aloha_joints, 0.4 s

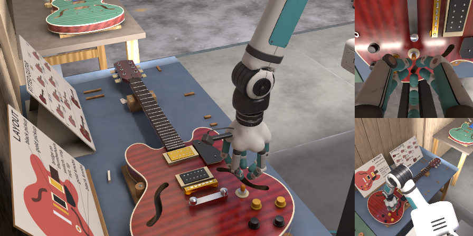R joints 1 36 122 -1 22 147, 486 -8 142, 0 -1 -100, -84 -54 0, 22, tips 0 -19 146, 18 -5 146, 11 16 146, -11 15 146, -18 -6 147. Torso joints 884. Base. Camera 886 628 802, -28 -78 -56, -93 36 -3
[0.021, 0.622, 2.137, -0.009, 0.380, 2.563, 0.14, 0.000, -0.019, 0.146, 0.018, -0.005, 0.146, 0.011, 0.016, 0.146, -0.011, 0.015, 0.146, -0.018, -0.006, 0.147, 0.884, 0.000, 0.000, 0.000]

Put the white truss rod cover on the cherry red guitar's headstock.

[0.027, 0.625, 2.135, -0.004, 0.381, 2.552, 0.14, 0.000, -0.020, 0.147, 0.018, -0.005, 0.146, 0.012, 0.016, 0.147, -0.012, 0.015, 0.146, -0.018, -0.006, 0.147, 0.884, 0.020, -0.047, 0.000]
